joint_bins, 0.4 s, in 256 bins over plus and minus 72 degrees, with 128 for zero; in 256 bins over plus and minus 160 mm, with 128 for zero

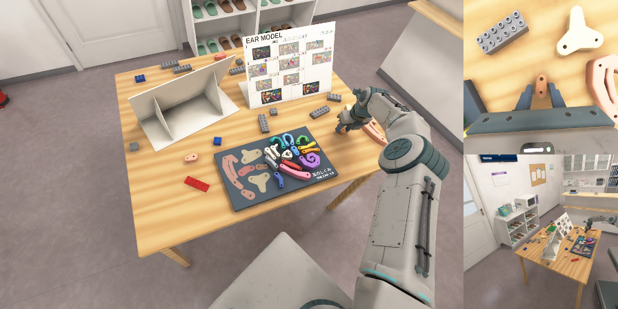R joints -16 81 28 39 -27 53 -19, 728 333 23, 12 15 -98, 79 -61 0, 34. Torso joints 521. Base. Head 48 58. Camera -30 201 788, 35 39 -85, 74 -67 0

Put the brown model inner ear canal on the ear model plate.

128 126 128 130 128 128 128 34 128 128 128 128 128 128
